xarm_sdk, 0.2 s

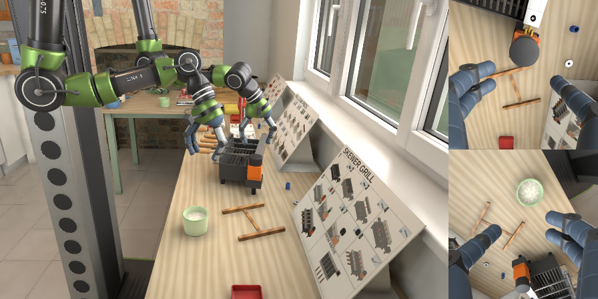R 357 -162 1023, -8 3 -100, -89 45 9, 51, tips 0 -35 145, 12 34 146, -12 34 146. L 511 85 971, 0 1 -100, 100 3 0, 64, tips 0 41 145, 12 -40 147, -12 -40 147. Base. Camera 466 -954 1371, -6 92 -39, 100 7 1
right.set_servo_cartesian([357.1, -161.9, 1023.5, 175.0, -0.8, -117.0])
right.set_gripper_position(346)
right.move_thumb(0.0, -34.6, 145.4)
right.move_index(11.5, 33.8, 146.5)
right.move_middle(-11.5, 33.8, 146.5)
left.set_servo_cartesian([511.0, 85.0, 971.3, 179.8, -0.8, 91.9])
left.set_gripper_position(431)
left.move_thumb(0.0, 41.0, 145.4)
left.move_index(11.5, -40.0, 146.6)
left.move_middle(-11.5, -40.0, 146.6)
base.move(0.0, 0.0, 0.0)

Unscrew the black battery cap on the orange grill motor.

right.set_servo_cartesian([362.4, -123.9, 1000.9, 175.2, -0.1, -110.5])
right.set_gripper_position(350)
right.move_thumb(0.0, -34.9, 145.4)
right.move_index(11.5, 34.4, 146.8)
right.move_middle(-11.5, 34.4, 146.8)
left.set_servo_cartesian([515.4, 78.3, 969.5, 180.0, 0.1, 88.4])
left.set_gripper_position(437)
left.move_thumb(0.0, 42.0, 145.4)
left.move_index(11.5, -40.2, 146.6)
left.move_middle(-11.5, -40.2, 146.6)
base.move(0.0, 0.2, 0.0)
